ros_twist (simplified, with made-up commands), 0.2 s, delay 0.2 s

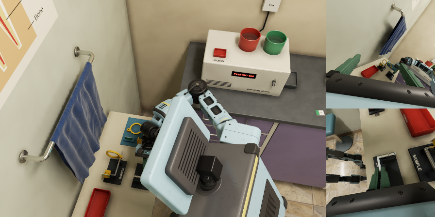R 431 -95 67, -11 60 -79, 98 17 0, 5. L 423 435 337, 65 -76 -7, -71 -64 29, 110. Base. Camera 114 406 1426, 23 -52 -82, -93 -37 -2

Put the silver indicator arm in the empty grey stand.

right_twist: {linear: {x: 0.000, y: 0.000, z: -0.003}, angular: {x: 0.00, y: 0.00, z: 0.00}}
right_gripper: {position: 0.000}
left_twist: {linear: {x: 0.000, y: 0.000, z: 0.000}, angular: {x: 0.00, y: 0.00, z: 0.00}}
left_gripper: {position: 0.110}
cmd_vel: {linear: {x: 0.000, y: 0.000}, angular: {z: 0.00}}
